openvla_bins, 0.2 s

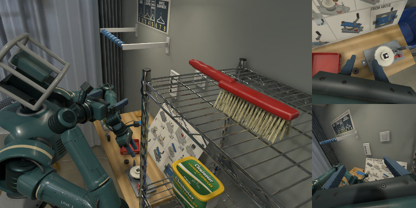R -159 -22 769, 47 -33 82, 88 26 -40, 110. L -114 244 1123, 43 82 37, -11 45 -88, 48. Base. Camera 850, 5 -88 -47

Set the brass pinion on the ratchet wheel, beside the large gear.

128 128 128 128 128 128 255 116 111 159 129 110 119 120 128 128 128
